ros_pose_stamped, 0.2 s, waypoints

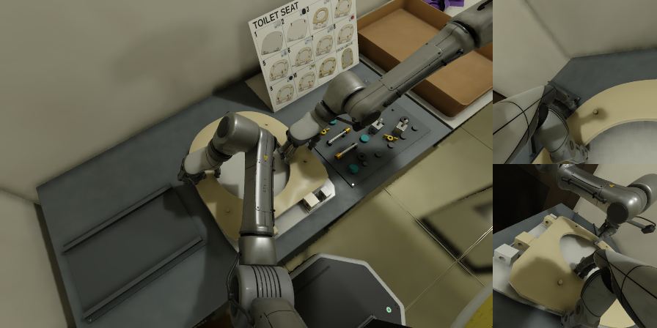R 536 -100 30, -2 5 -100, 18 98 5, 70, tips 12 8 134, 26 96 136, 7 93 136, -11 47 60. L 636 187 44, -2 6 -100, -37 -93 -5, 61, tips 12 -10 134, 26 -89 135, 7 -85 136, -11 -47 60. Base. Camera 295 226 711, 40 -22 -89, -56 -83 -4
right_pose: {position: {x: 0.5361, y: -0.1002, z: 0.0297}, orientation: {x: -0.092, y: -0.995, z: -0.025, w: 0.013}}
right_gripper: {position: 0.0705}
right_thumb: {thumb_x: 0.0116, thumb_y: 0.0078, thumb_z: 0.1340}
right_index: {index_x: 0.0262, index_y: 0.0955, index_z: 0.1358}
right_middle: {middle_x: 0.0066, middle_y: 0.0934, middle_z: 0.1356}
right_ring: {ring_x: -0.0107, ring_y: 0.0469, ring_z: 0.0603}
left_pose: {position: {x: 0.6360, y: 0.1866, z: 0.0445}, orientation: {x: -0.982, y: 0.189, z: 0.014, w: 0.027}}
left_gripper: {position: 0.0609}
left_thumb: {thumb_x: 0.0119, thumb_y: -0.0102, thumb_z: 0.1341}
left_index: {index_x: 0.0263, index_y: -0.0890, index_z: 0.1353}
left_middle: {middle_x: 0.0069, middle_y: -0.0855, middle_z: 0.1356}
left_ring: {ring_x: -0.0107, ring_y: -0.0471, ring_z: 0.0599}
base: {forward: 0.0000, left: 0.0000, turn_left: 0.000}

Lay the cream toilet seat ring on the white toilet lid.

right_pose: {position: {x: 0.5360, y: -0.0972, z: 0.0312}, orientation: {x: -0.088, y: -0.996, z: -0.023, w: 0.013}}
right_gripper: {position: 0.0555}
right_thumb: {thumb_x: 0.0106, thumb_y: 0.0348, thumb_z: 0.1310}
right_index: {index_x: 0.0265, index_y: 0.0825, index_z: 0.1357}
right_middle: {middle_x: 0.0066, middle_y: 0.0791, middle_z: 0.1331}
right_ring: {ring_x: -0.0107, ring_y: 0.0462, ring_z: 0.0604}
left_pose: {position: {x: 0.6361, y: 0.1894, z: 0.0447}, orientation: {x: -0.980, y: 0.195, z: 0.014, w: 0.023}}
left_gripper: {position: 0.0458}
left_thumb: {thumb_x: 0.0120, thumb_y: -0.0377, thumb_z: 0.1302}
left_index: {index_x: 0.0255, index_y: -0.0759, index_z: 0.1337}
left_middle: {middle_x: 0.0065, middle_y: -0.0719, middle_z: 0.1323}
left_ring: {ring_x: -0.0107, ring_y: -0.0472, ring_z: 0.0599}
